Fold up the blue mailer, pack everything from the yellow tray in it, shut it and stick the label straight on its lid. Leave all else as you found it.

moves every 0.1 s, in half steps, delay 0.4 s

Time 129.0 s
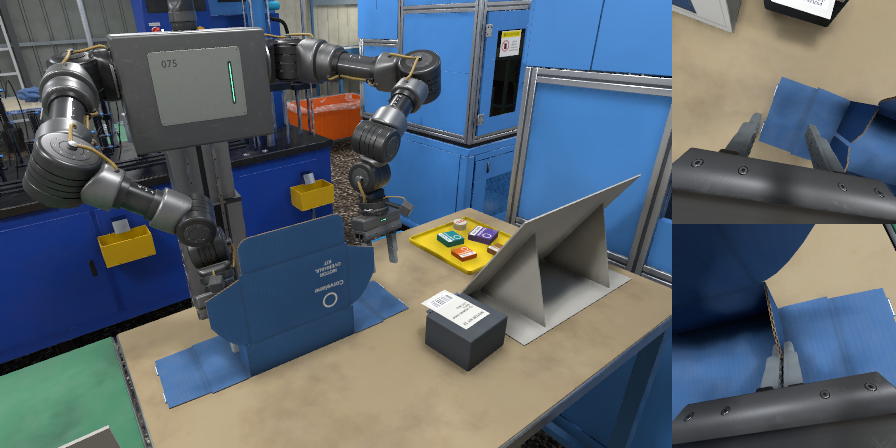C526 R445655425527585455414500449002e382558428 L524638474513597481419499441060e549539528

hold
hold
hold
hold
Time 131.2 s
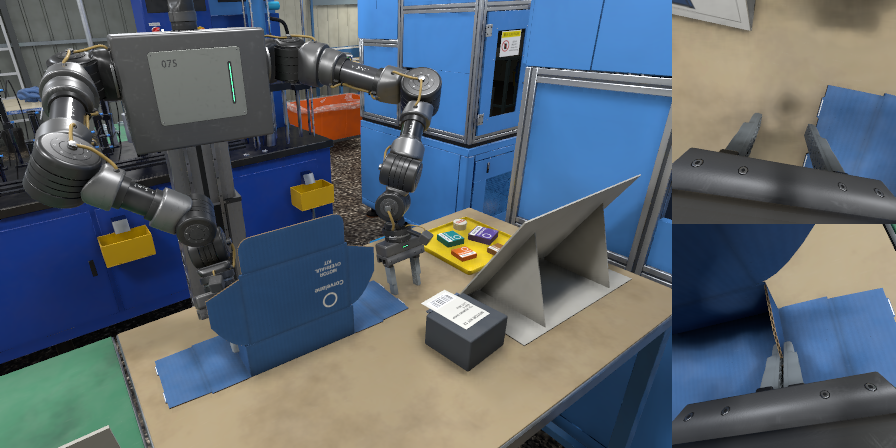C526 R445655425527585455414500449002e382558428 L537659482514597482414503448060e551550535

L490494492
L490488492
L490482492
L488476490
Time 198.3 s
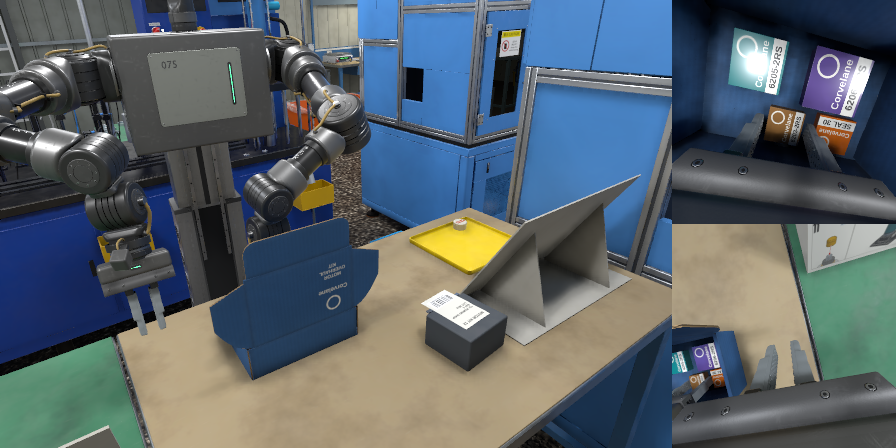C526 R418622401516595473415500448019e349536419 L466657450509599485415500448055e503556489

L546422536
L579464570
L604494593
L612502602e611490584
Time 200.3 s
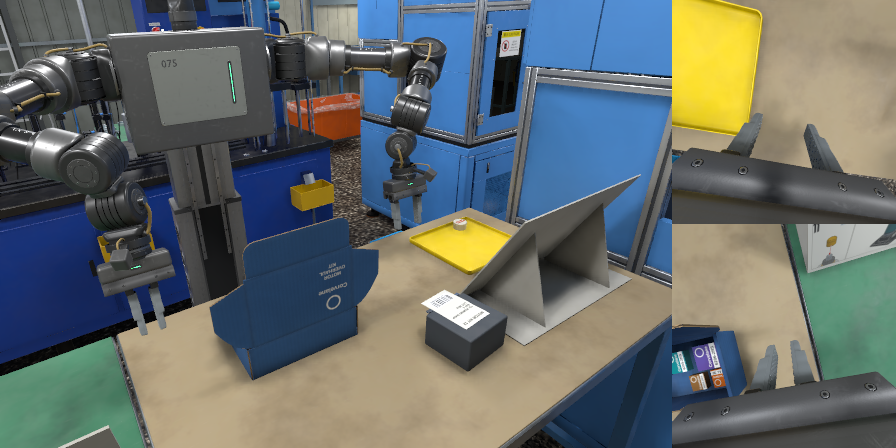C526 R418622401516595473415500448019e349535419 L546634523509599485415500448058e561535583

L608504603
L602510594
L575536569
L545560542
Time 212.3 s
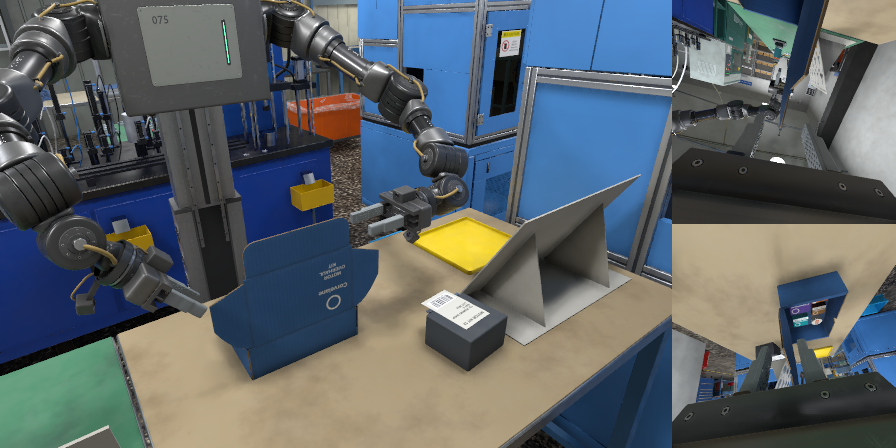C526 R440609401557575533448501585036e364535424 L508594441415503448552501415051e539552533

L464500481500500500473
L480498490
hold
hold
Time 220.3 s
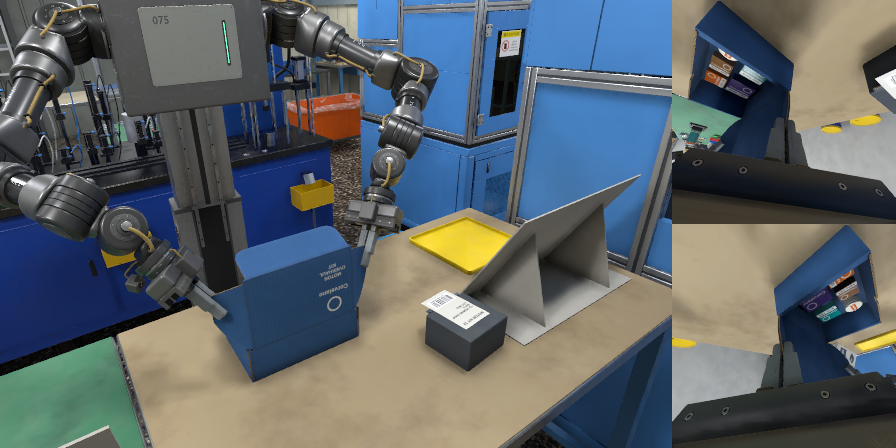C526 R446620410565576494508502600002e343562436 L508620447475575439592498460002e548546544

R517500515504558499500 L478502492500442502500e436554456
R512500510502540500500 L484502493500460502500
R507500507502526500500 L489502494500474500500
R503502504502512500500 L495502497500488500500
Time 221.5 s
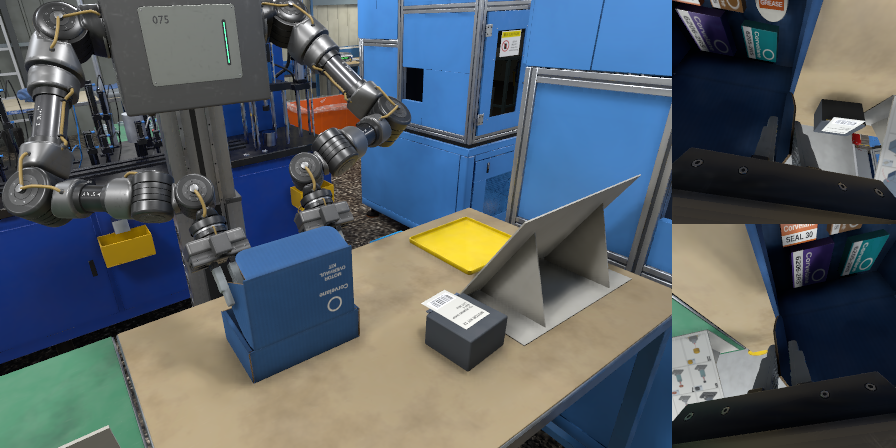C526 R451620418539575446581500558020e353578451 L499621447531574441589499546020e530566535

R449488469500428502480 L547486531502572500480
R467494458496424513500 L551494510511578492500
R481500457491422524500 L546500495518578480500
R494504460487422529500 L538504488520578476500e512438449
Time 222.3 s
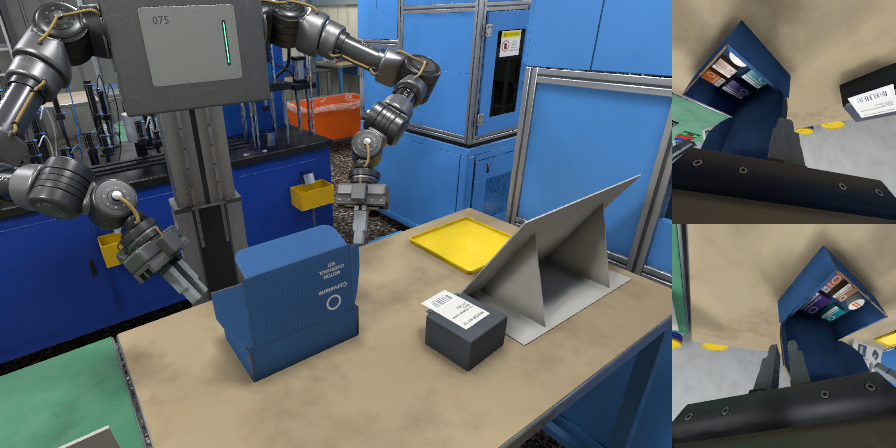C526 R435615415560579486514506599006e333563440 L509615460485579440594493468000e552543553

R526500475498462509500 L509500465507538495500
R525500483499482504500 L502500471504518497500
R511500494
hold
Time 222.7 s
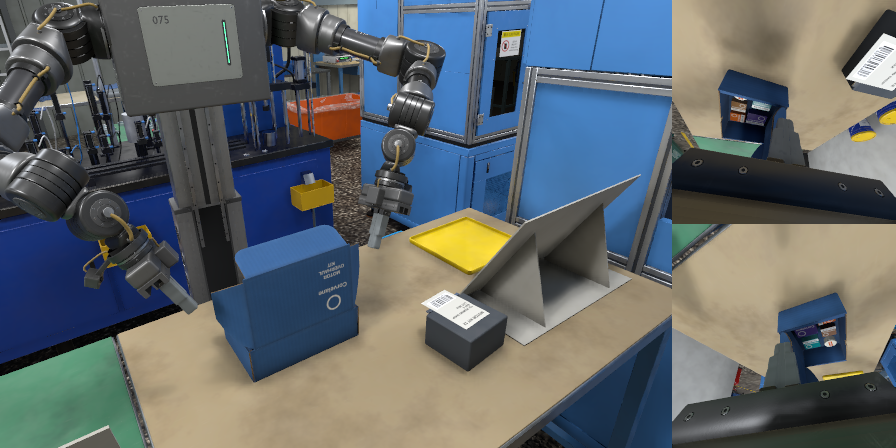C526 R433616407548587510460512591000e347550429 L516616458470588462562487423000e552533540

hold
hold
hold
R502502498 L502502498
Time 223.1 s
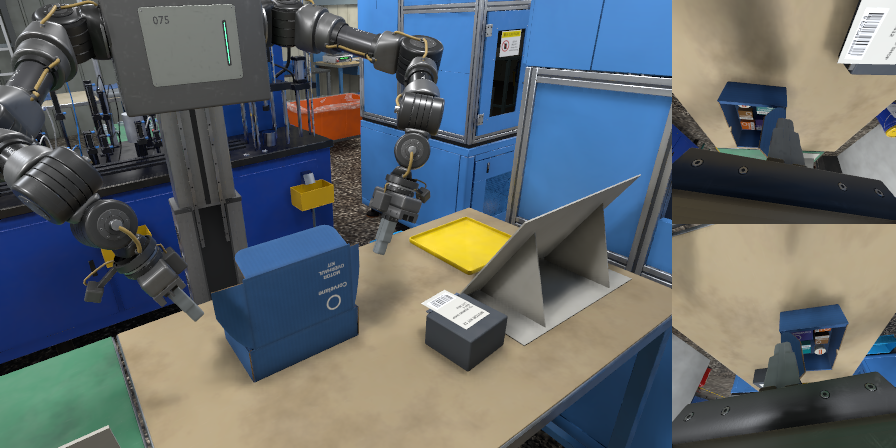C526 R437616403542589517444511582000e360544426 L518616453466589470547489413000e548530531

R502502500
L500500500
hold
R500500500
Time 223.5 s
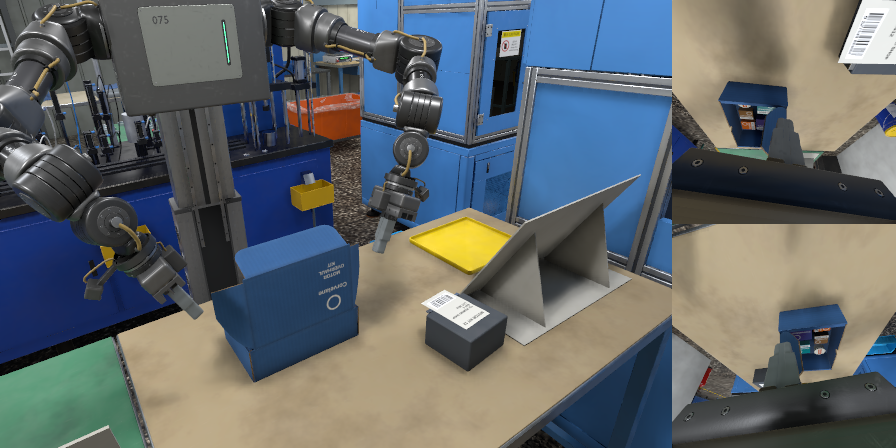C526 R437616404542589516444511582000e359544426 L518616453467589470547488413000e548530531

hold
hold
R514498518500498500500 L478500500500498500500
R525498534500496500500 L453498501498496500500
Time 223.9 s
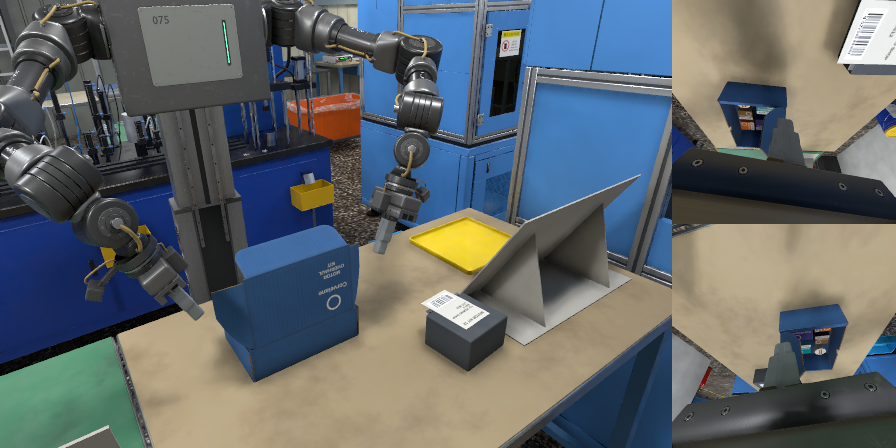C526 R437616404542589516444511582000e360544426 L518616453467589470548488413000e548530531

R531496545 L441496500
R529496541498498498516 L448496496500498502516
R531496533 L458496486
R533496520500500500540 L467496478500500500540
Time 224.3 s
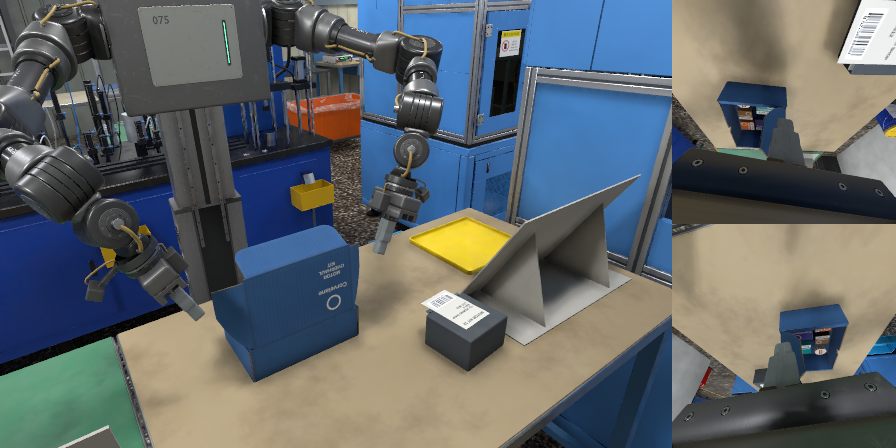C526 R438616404542589516444511582000e360544427 L517616453467589470548488413000e548530531

R534496506 L480494469
R534494495502500500539 L489494467500502500537
R527496491 L499494474
R519496492500500500514 L500496482500500500513
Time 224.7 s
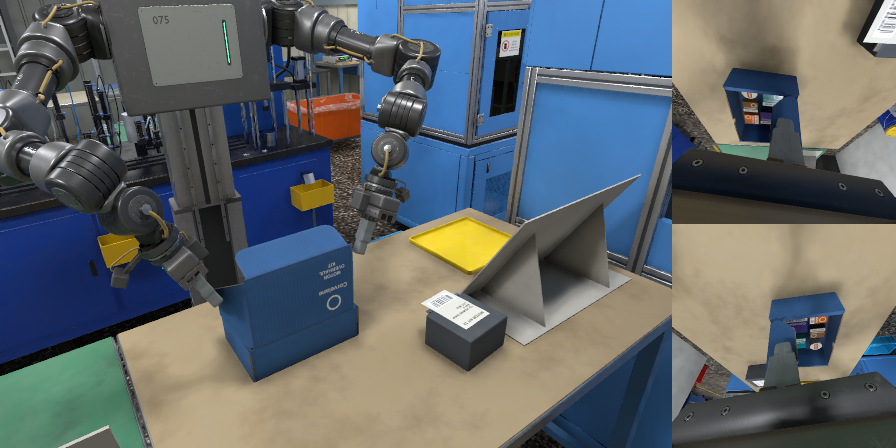C526 R444615412542589516443513581000e362546428 L506616452467589469549488414000e546532529

R509498492 L502498489
R507498496498498498500 L498500490498502500500
R518498507493484495500 L485498485493516495500
R528498519487472495493 L472498481488528490493
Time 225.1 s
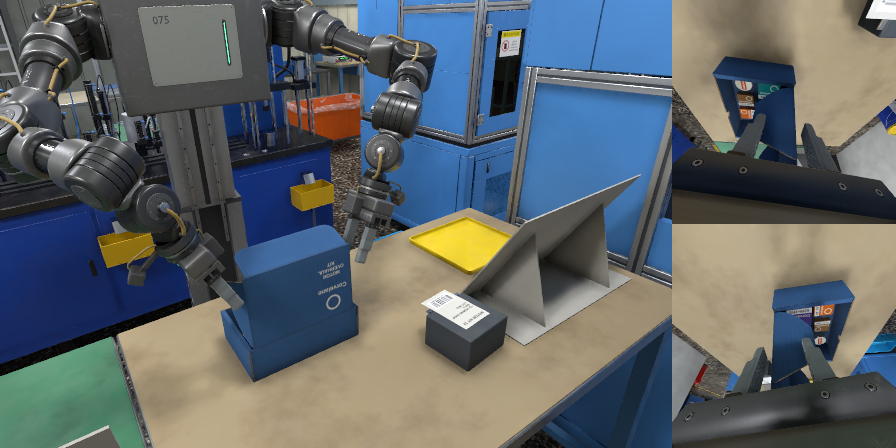C526 R451615412542589517442512581052e369545428 L504615446467589469549488413052e543532523

R522498530482470493500 L464498493485530487500
R502502538482478491491 L464502515487522488491
R482510544484488491500 L466508533486512491500
R475516548486496491500 L465516542486504491500e517516535
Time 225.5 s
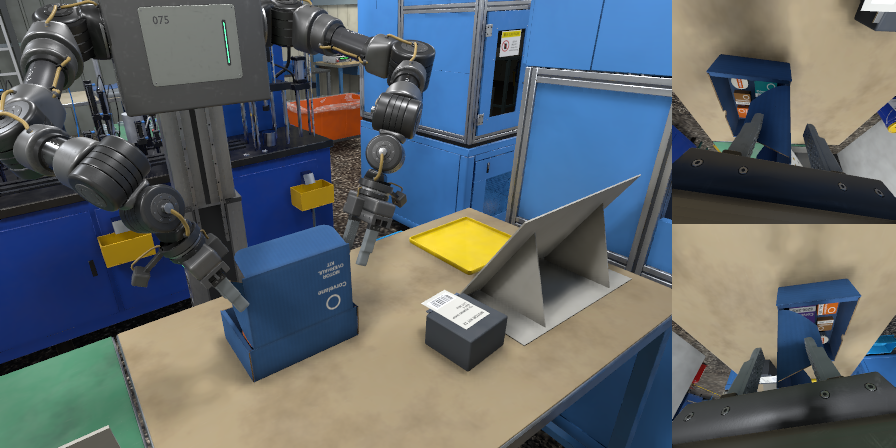C526 R453614411542589517440514578056e371544428 L503614444467589469545486412056e542532521

R474526544488500490500 L472528542486500491497e516524538
R479534537488500490496 L477534537486500493495e509530533
R480540531488500490500 L482540532486500493500e507534533
R481542526486500491497 L485540527488500492500
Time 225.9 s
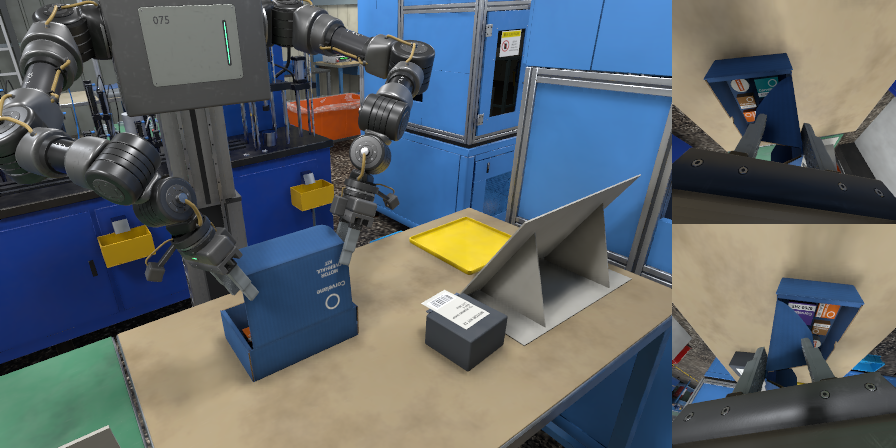C526 R455615418544589513429526565047e367547429 L497615445469589466529475408048e542532522

R480542520486500493500 L489542527488500490500
R481540516488500492497 L493538524486500493496
R477534517491500494500 L493532528489500494500
R475524517493500495500 L496524529493498495500
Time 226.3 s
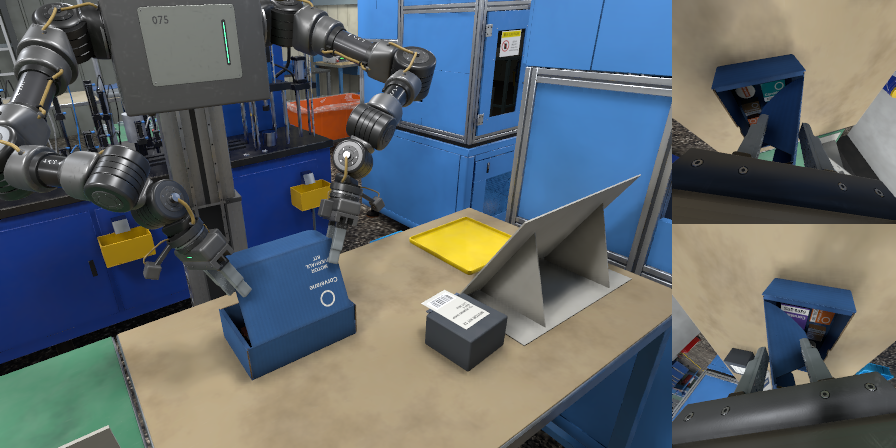C526 R450620425549587506430535563044e355555432 L492620452474587458527465410043e544538529

R484512513495500497500 L496512519495498497500
hold
hold
L500500500
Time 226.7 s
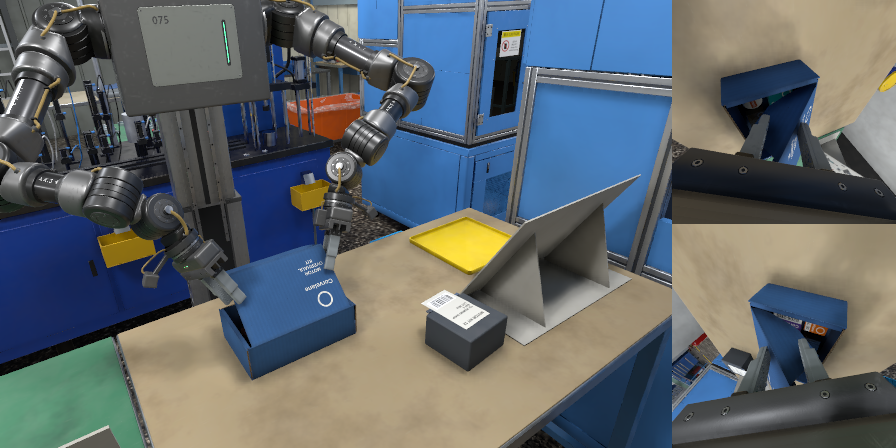C526 R446628430555584497433545559039e346562437 L490628458479584450525455414040e545545535

hold
R500500498494492501500 L505498503
R499498496484476501500 L516492507
R497498495476464501500 L531484510502500502460
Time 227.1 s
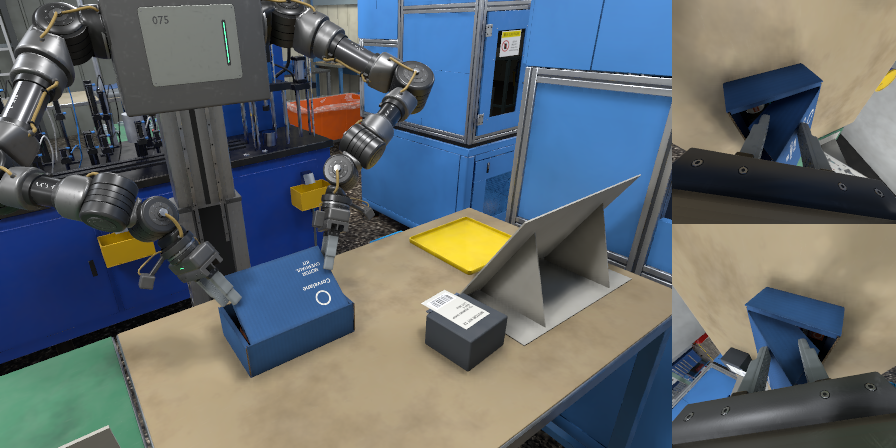C526 R444629431556583496434548557039e343564438 L489630460481583448525452416040e545546538

R497498495474460501500 L541478512504498501500
R495498497478466502500 L541478500517490505500
L526482476539478511500
L513484451553468512500
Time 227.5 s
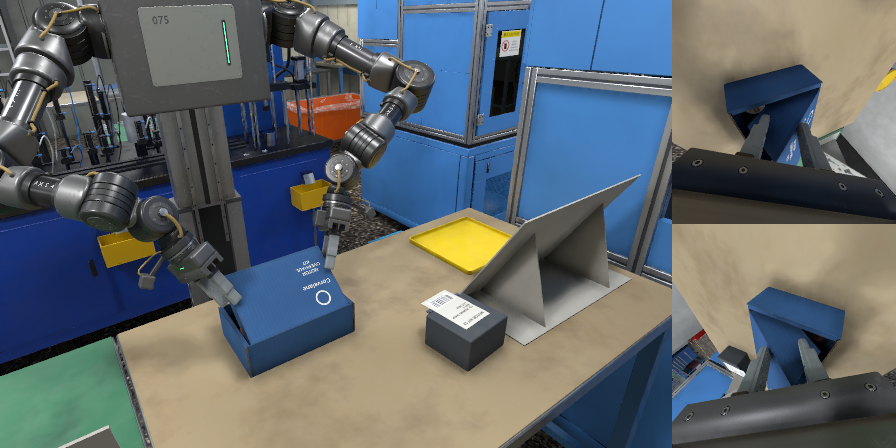C526 R444629431556583496430550550039e343563437 L491629461481583448525453415039e546546539

L502484440559464509500
L484488440552468504500e420464365
L460494441537476501500e411478379
L433506442520488500500e409494402
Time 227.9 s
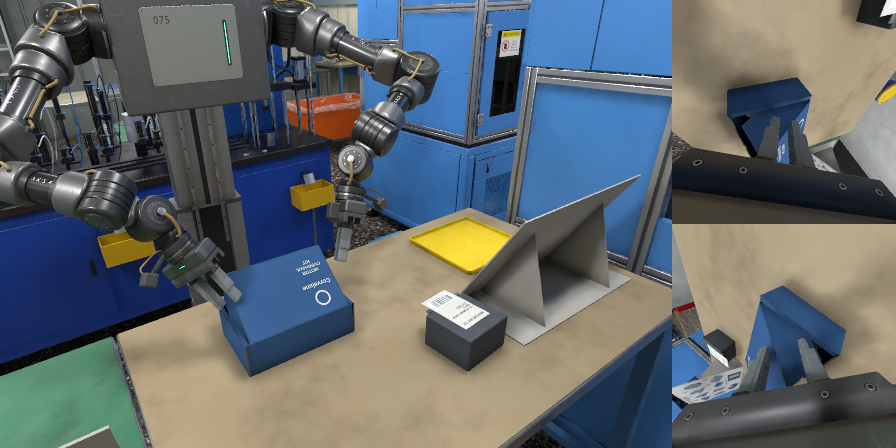C526 R443629430556583496421555526039e343560436 L498625461481588457532464412007e547540536

L416512439
L412520446502498500500
L417528463
L438530484
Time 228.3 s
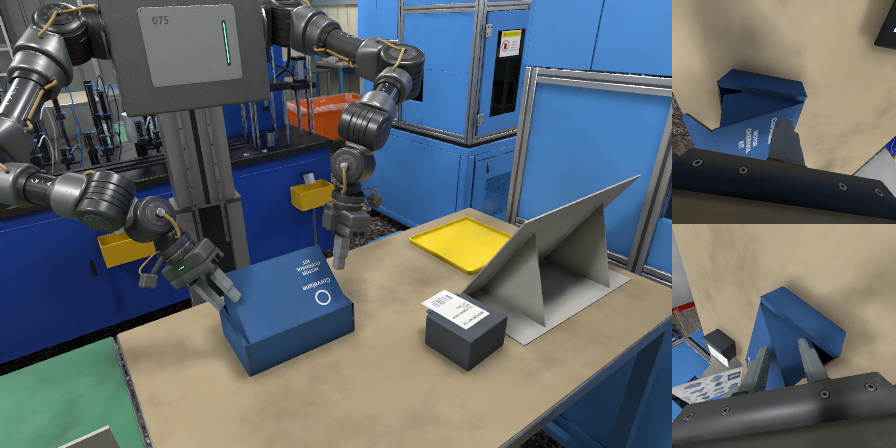C526 R443629430556583496421555526039e342560436 L495623449483597484552495414000e533533511

L467522498
R485498497 L490512502
R461490487
R444482493503510504461
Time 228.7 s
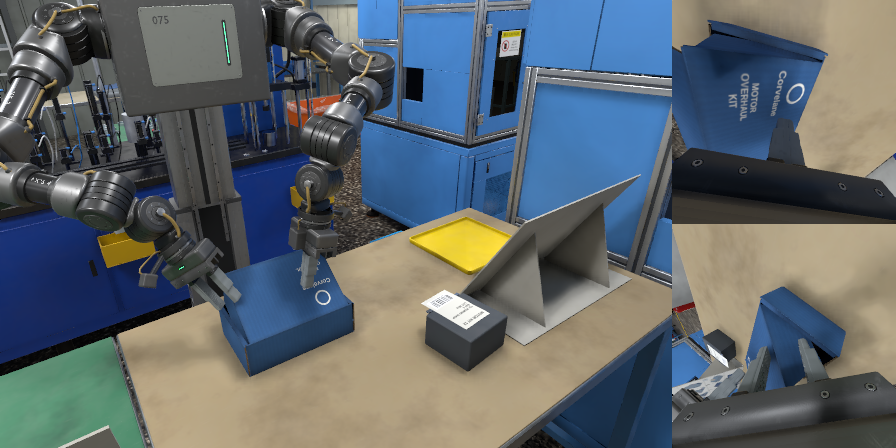C526 R443629430556583496421555527039e342560436 L479627439483598488554499416000e516536498

R442474518510526508500e458482496
R451472551517544513500e481492498
R465470570522556516500e510506500
R473472581522562516500
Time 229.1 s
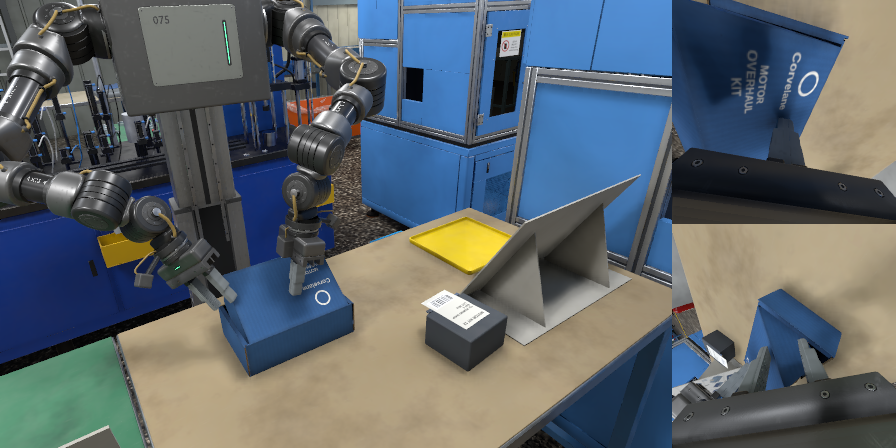C526 R440628429556583496420555527039e339560436 L474630438483598487554498416000e513539497

R492474583517558515500e577496487 L500502502
R510478582513552512500e615470473
R546488577508536509500e647454471
R579500568503518505500e657450479
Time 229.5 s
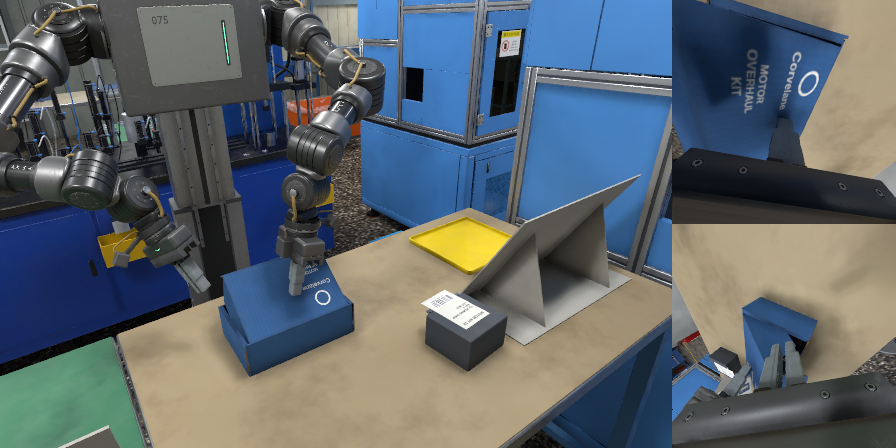C526 R429623437547588491427545552000e334558435 L474630438483598487554498416000e513539497

R600508564e660448495
R602508559e651446509
R571504541e604460512
R532500518e546480507
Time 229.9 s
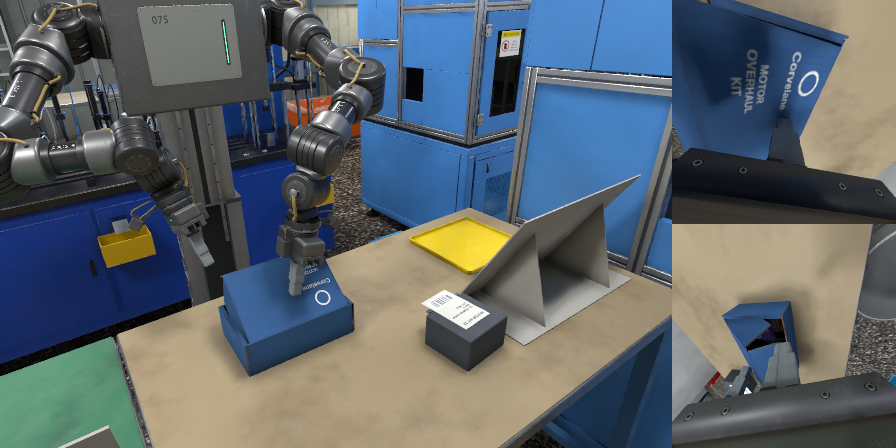C526 R431619453537592485448534578000e353555432 L474630438483598487554498416000e513539497

hold
hold
hold
hold
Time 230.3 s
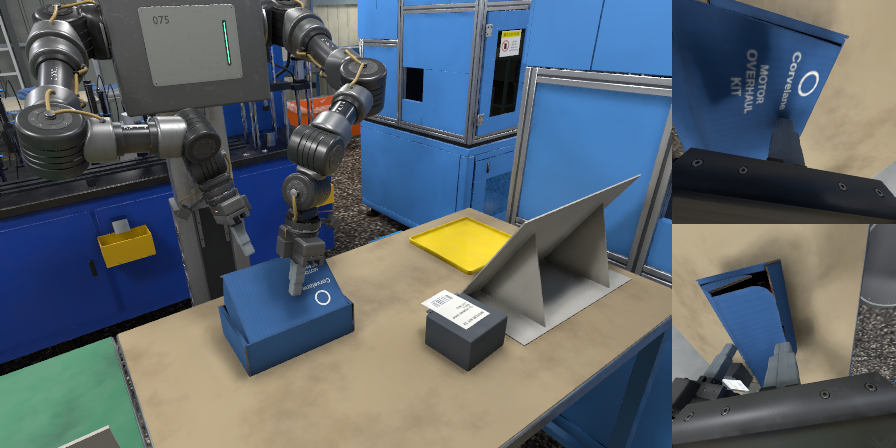C526 R449620464535592484449533579000e382545432 L474630438483598487554498416000e513539497

hold
R500500502
hold
hold
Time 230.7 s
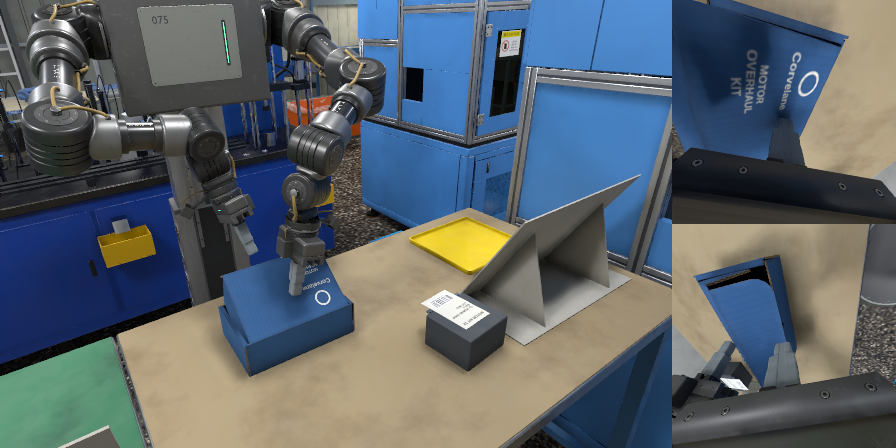C526 R450620465535592484449533579000e383544432 L474630438483598487554498416000e513539497

hold
R511514494502502500500 L498502502500502500500
R520530486502504500500 L496502503
R519538482 L495504505502502500500
R513536485 L495506505
R509532486
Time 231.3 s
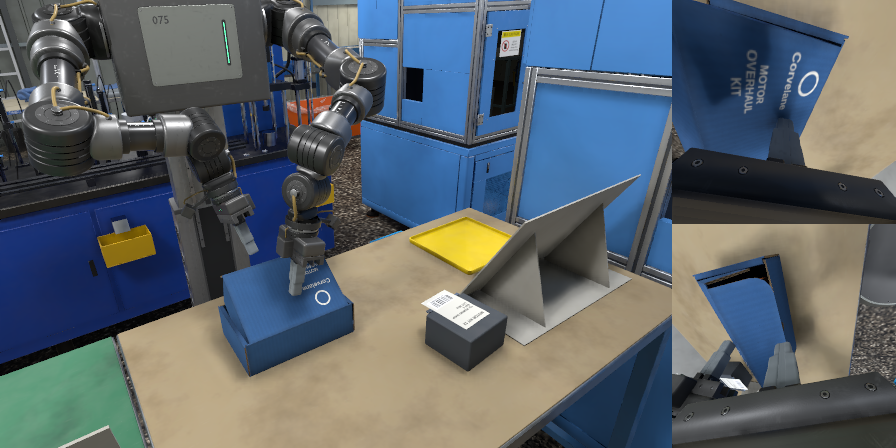C526 R450620465535592484449533579000e383544433 L474630438483598487554498416000e513539497

R509526484 L496506503
R511520482 L496504503
R511518482 L496504503
R511518482 L496506503
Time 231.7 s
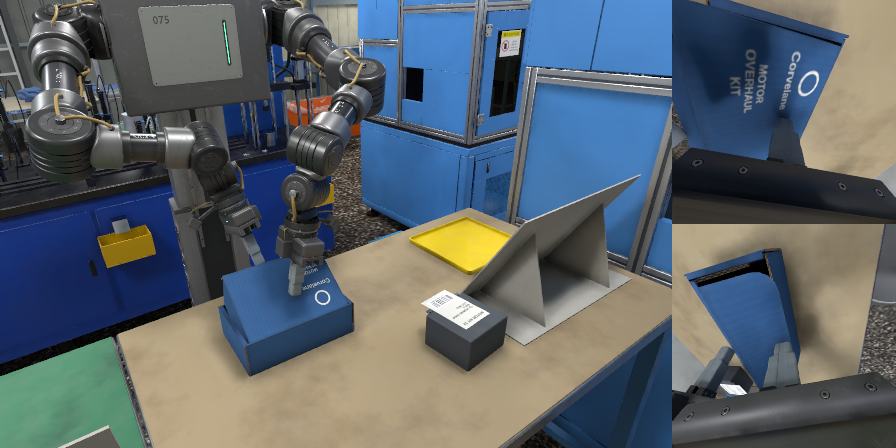C526 R453626462535593485450532580000e382548434 L474630439483598488553498415000e512539497

R509518484 L497508505
R504520491 L495510505
R502522498 L495514507
R498524502 L495516507
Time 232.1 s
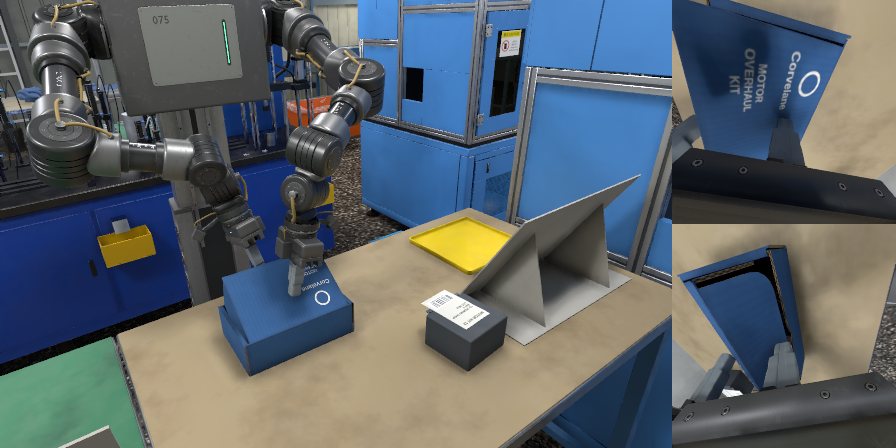C526 R456631459535592485450532580000e381551435 L474631439483598488553498415000e512539497

R497522505 L495518505
R493520507 L495518505
R491512508 L497520505
R479496506e491496494 L497520505
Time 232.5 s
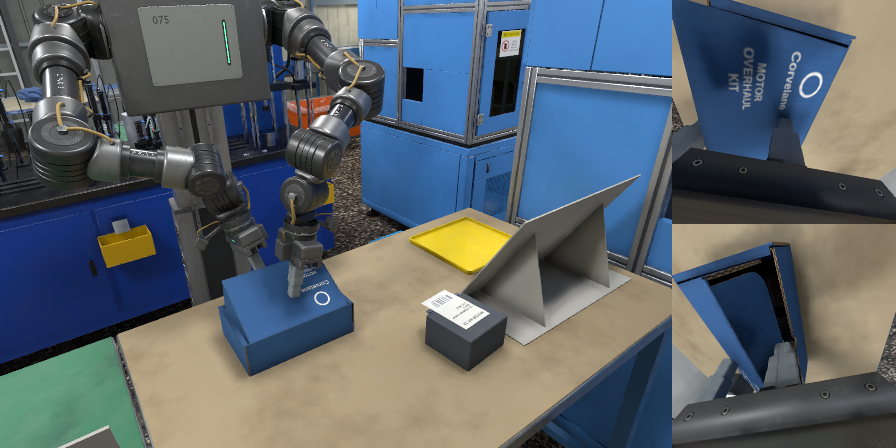C526 R457636457535593485450532580000e381552436 L473632440483598488553498415000e512540497

R465478501 L496520503
R453462487 L496522503
R446456474 L498522500
R442448465 L498520500
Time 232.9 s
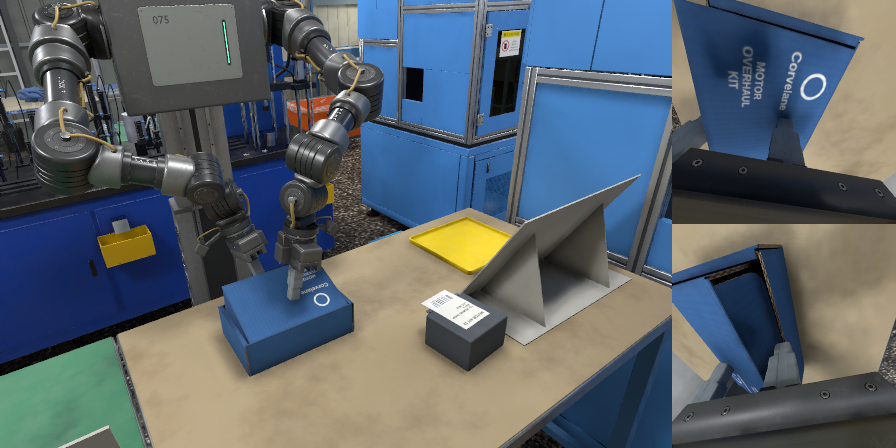C526 R455640459535592484450532580000e380555437 L473635441483598488553499415000e512542497

R441444461 L500520498
R437440460 L500518498
R442446463500500502500e445448470 L500512498
R462466475
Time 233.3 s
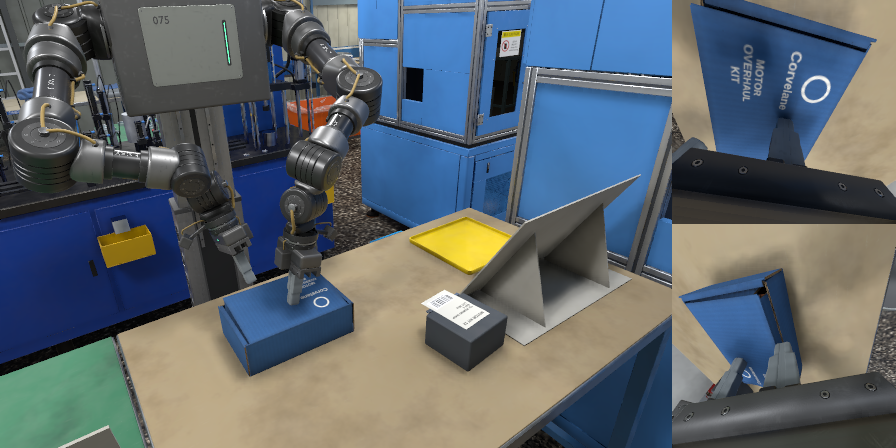C526 R447633457535592484450533580000e373551432 L472638441483598488553499415000e511544498

R485488487 L500510498
hold
hold
hold
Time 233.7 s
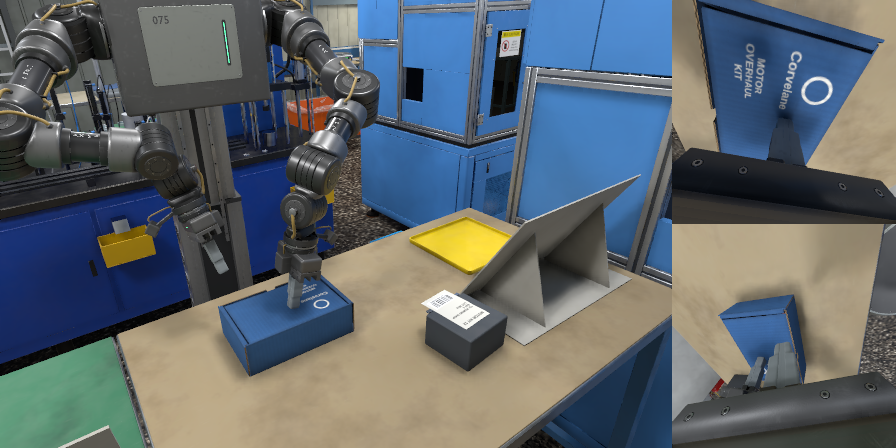C526 R435622449535592484450533580000e360542426 L472640442483598488553499415000e509545498

hold
hold
R501502496
hold
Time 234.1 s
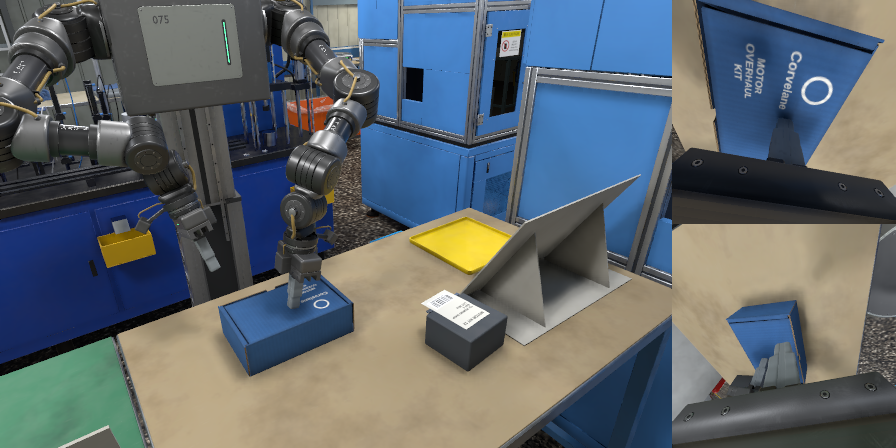C526 R433620448534593484450532580000e359540425 L472640442483598488553499415000e509545498

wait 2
L500476498
L504442501498500500535
L530418508494500499500
L558420525489502496500e585448536
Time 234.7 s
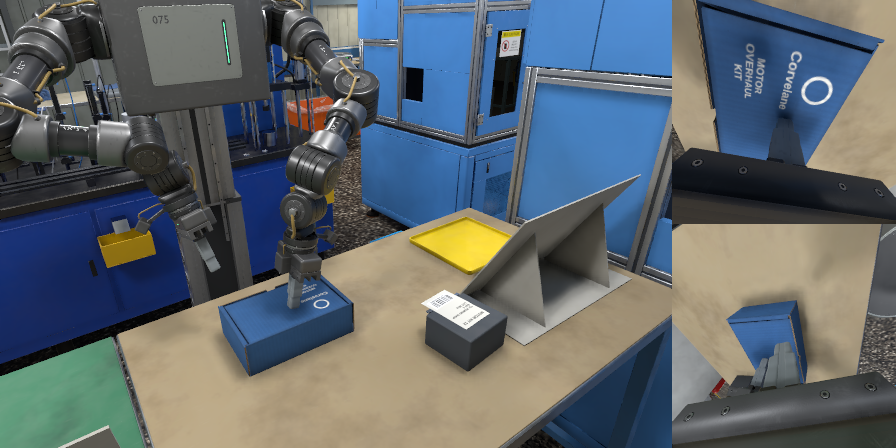C526 R433620448534593484450532580000e358540425 L472640442483598488553499415000e509545498

L587424538486502493500
L602428543484500493500
L608434542480500492500
L604442538475500489500
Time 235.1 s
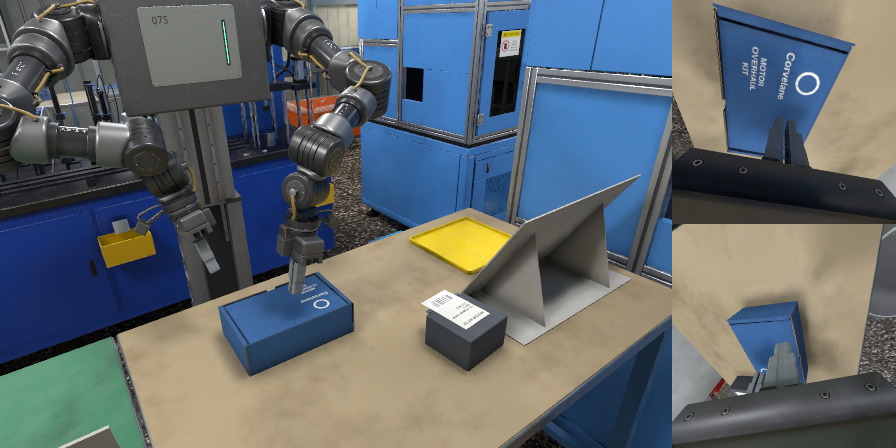C526 R433620447534593484450532580000e358540425 L476629442484598486553496415012e516540499

R498500500 L599456535468502484500
L592468531464502481500
L587484527456500476500e558508615
L580494523452500473500
